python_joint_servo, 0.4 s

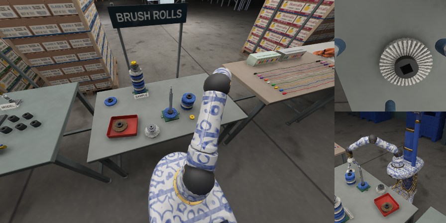R joints 30 49 -20 75 17 60 -19, 480 -378 73, 0 1 -100, 83 -55 -1, 132, tips 0 -74 147, 64 37 147, -64 37 146. Torso joints 424. Base. Head -17 50. Camera 14 128 724, 61 -18 -77, -29 -96 0
arm.servo_j([0.532, 0.853, -0.342, 1.300, 0.299, 1.045, -0.331])
arm.gripper.move(0.132)
arm.move_thumb(0.000, -0.074, 0.147)
arm.move_index(0.064, 0.037, 0.147)
arm.move_middle(-0.064, 0.037, 0.146)
torso.move(0.424)
base.move(0.000, 0.000, 0.000)
head.move(-0.293, 0.874)

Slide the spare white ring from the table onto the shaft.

arm.servo_j([0.534, 0.867, -0.335, 1.325, 0.310, 0.999, -0.328])
arm.move_index(0.064, 0.037, 0.146)
head.move(-0.291, 0.873)
